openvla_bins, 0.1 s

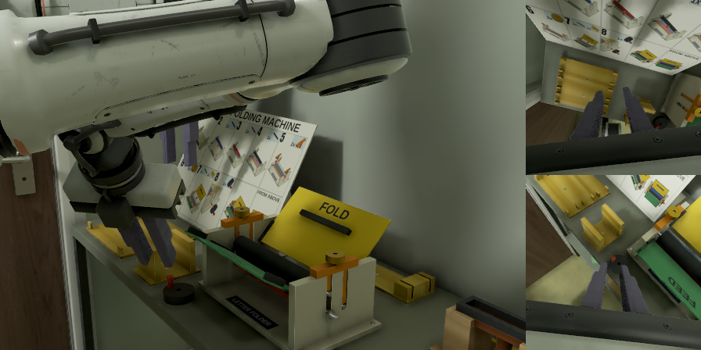R -145 108 781, 12 65 75, 98 6 -21, 23. L -145 -31 1005, 1 96 27, 86 13 -50, 35. Base. Camera 1140, 0 -96 -27

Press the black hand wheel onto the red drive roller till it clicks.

129 133 133 128 126 127 47 128 128 128 128 128 128 70 128 128 128
